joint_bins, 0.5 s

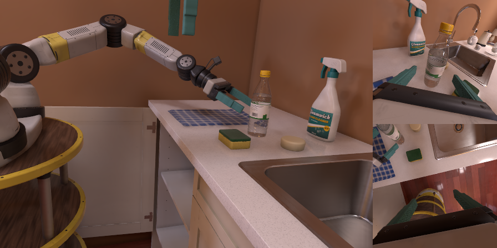R joints 2 6 -1 88 -9 85 -2, 516 -240 1220, 0 0 -100, 0 -100 0, 110. L joints 33 63 59 92 -23 2 -45, 815 -43 1004, 62 -68 -39, -74 -67 0, 108. Camera 343 -854 1191, 30 91 -28, 95 -29 6

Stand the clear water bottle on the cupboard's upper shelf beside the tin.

128 128 128 128 128 128 128 255 98 141 120 89 129 139 130 214
